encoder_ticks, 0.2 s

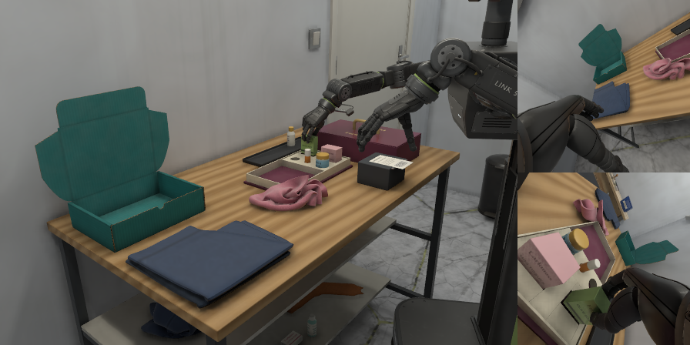R joints 62 58 -72 105 64 -45 -18, 563 -209 892, 34 -17 -93, 49 87 2, 21, tips 13 22 104, 20 55 105, 5 55 105, -9 35 47, -18 35 42. L joints -66 68 95 125 90 -81 14, 345 453 1087, 0 0 -100, -100 0 0, 81, tips 13 10 103, 18 -89 104, 3 -90 105, -11 -90 102, -24 -88 86. Torso joints 700. Base. Camera 420 1355 1376, 19 -91 -36, -98 -20 -3
2753,2708,1223,3241,2776,1538,1839,21,13,22,104,20,55,105,5,55,105,-9,35,47,-18,35,42,1300,2825,3124,3474,3069,1125,2206,81,13,10,103,18,-89,104,3,-90,105,-11,-90,102,-24,-88,86,700,0,0,2048

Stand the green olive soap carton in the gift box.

2749,2706,1222,3238,2772,1543,1839,6,14,38,99,19,47,103,4,47,102,-8,35,47,-18,35,42,1300,2825,3124,3474,3069,1125,2206,81,13,10,103,18,-89,104,3,-90,105,-11,-90,102,-24,-88,86,700,0,0,2048
